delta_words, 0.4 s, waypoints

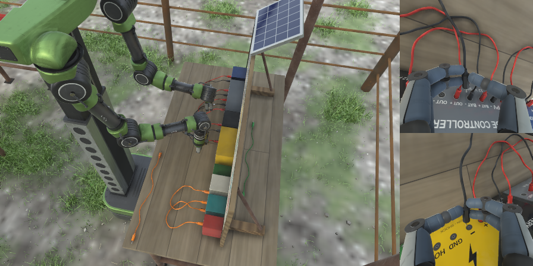R 22 1310 820, 14 91 40, 33 -42 85, 6, tips 0 -13 127, 12 8 130, -12 11 131. L 59 1311 1078, 6 99 12, -5 -11 99, 6, tips 0 11 127, 12 -11 130, -12 -12 131. Base. Camera 2248, 0 83 56, 100 0 0

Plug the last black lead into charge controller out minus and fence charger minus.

R right 21 down 14 near 2 ccw 12 tipright 2 close 6t500508496i500494496m500492495 L right 27 down 10 near 34 tipaway 3 cw 17 tipleft 4 close 6t500494497i500506497m500508496 B500501500
